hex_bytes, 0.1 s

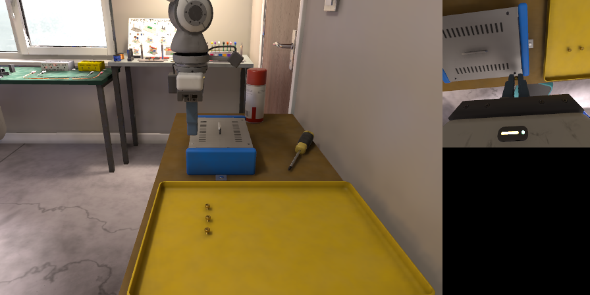R -57 235 614, 0 100 0, 2 0 -100, 7. Camera 332, 1 41 91, 100 -2 0

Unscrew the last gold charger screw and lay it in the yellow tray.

83C86C7CA804802A49FFF
